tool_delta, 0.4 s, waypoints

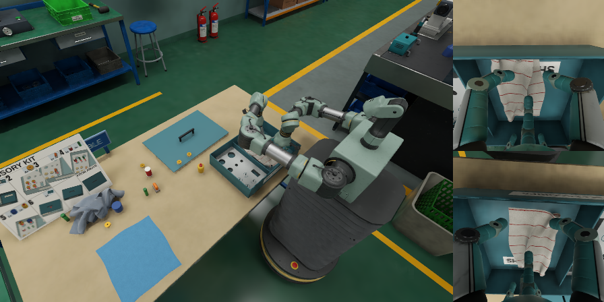R 339 981 827, -3 100 3, -96 -2 -29, 79, tips 0 -48 146, 41 24 147, -41 24 147. L 216 983 962, 3 100 -3, 28 2 96, 55, tips 0 36 147, 31 -17 146, -31 -18 147. Base. Camera 1062, 4 77 64, 100 -5 0

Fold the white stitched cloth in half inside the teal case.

R503501562499498500501t500500500i500500500m500500500 L502495560500500500501t500500500i500500500m500500500 B500500500
